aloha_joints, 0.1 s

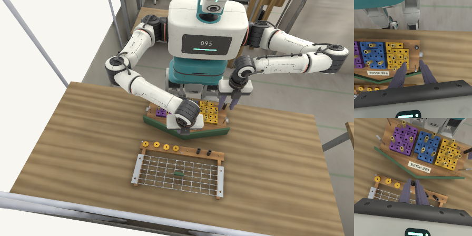R joints 97 19 -89 77 -73 102 56, 458 -82 139, -24 -1 -97, -7 100 0, 15. L joints 111 38 -98 128 106 -84 -89, 323 120 138, 0 0 -100, -7 100 0, 44. Torso joints 328. Base. Camera 826 -118 878, -50 1 -87, -4 100 4
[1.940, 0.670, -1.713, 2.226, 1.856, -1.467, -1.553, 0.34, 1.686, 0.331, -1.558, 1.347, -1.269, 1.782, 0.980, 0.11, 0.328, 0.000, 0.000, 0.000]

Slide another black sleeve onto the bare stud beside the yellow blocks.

[1.911, 0.572, -1.720, 1.998, 1.846, -1.488, -1.680, 0.34, 1.764, 0.508, -1.571, 1.629, -1.163, 1.778, 1.092, 0.00, 0.327, 0.000, 0.000, 0.000]
